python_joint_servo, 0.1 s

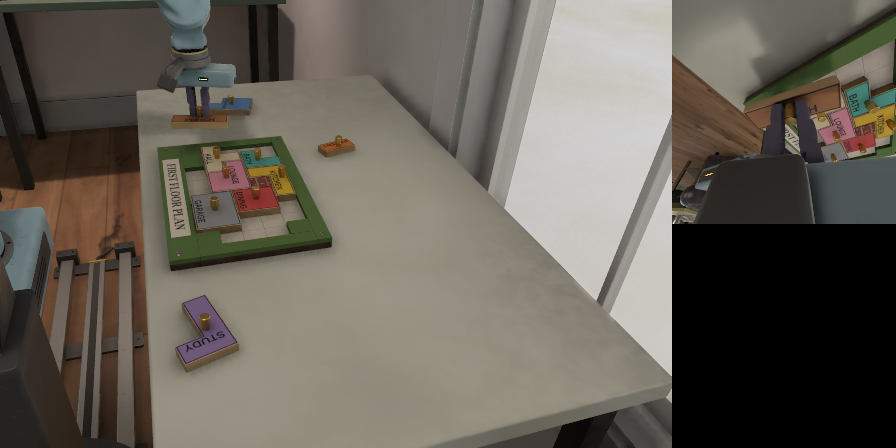R joints 21 42 -39 107 24 50 -74, 393 -366 93, 0 -1 -100, -32 -95 1, 12. Torso joints 527. Base. Camera -656 -313 537, 78 -26 -57, -29 -96 4
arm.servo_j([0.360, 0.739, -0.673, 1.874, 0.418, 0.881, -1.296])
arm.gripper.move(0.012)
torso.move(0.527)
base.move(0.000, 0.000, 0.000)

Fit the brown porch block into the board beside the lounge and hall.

arm.servo_j([0.349, 0.729, -0.719, 1.923, 0.462, 0.872, -1.206])
arm.gripper.move(0.000)
torso.move(0.526)
